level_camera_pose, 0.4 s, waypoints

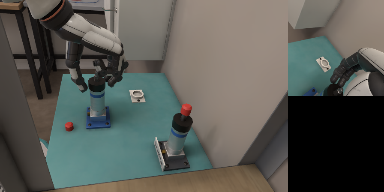R -93 314 454, 1 100 -1, 82 0 57, 53, tips 21 29 177, 34 103 178, 9 104 178, -14 57 94, -30 55 85. Camera 450, 7 61 79, 99 -11 0
R477579363501600499582500557053t500500500i500500500m500500500r500500500l500500500

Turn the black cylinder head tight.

R477579363501600500526499597053t499499500i500501500l500501499
